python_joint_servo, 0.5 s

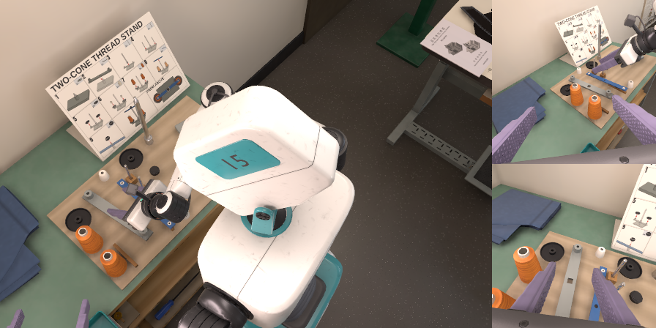R joints 82 5 -99 110 -149 93 102, 489 65 166, 75 8 -65, 10 -100 -1, 61. L joints -14 52 57 119 -71 94 -33, 367 375 317, 56 -63 -54, -74 -67 1, 128. Torso joints 395. Base. Camera -78 318 1334, 25 -41 -88, -84 -54 1
right.servo_j([1.434, 0.082, -1.733, 1.911, -2.605, 1.628, 1.785])
right.gripper.move(0.061)
left.servo_j([-0.246, 0.901, 0.999, 2.075, -1.239, 1.643, -0.584])
left.gripper.move(0.128)
torso.move(0.395)
base.move(0.000, 0.000, 0.000)

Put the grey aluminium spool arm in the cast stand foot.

right.servo_j([1.367, -0.019, -1.902, 1.655, -2.645, 1.487, 1.907])
left.servo_j([-0.245, 0.902, 0.999, 2.074, -1.237, 1.644, -0.584])
